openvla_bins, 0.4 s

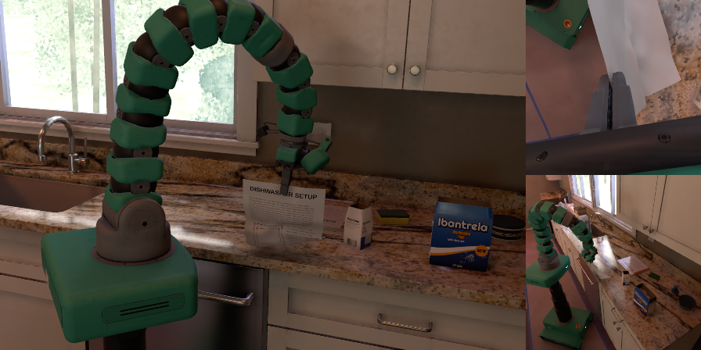R 55 35 1445, -13 92 37, 27 -32 91, 2. Camera 619, 3 -97 -26

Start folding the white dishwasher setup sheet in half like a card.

117 98 108 94 134 138 1
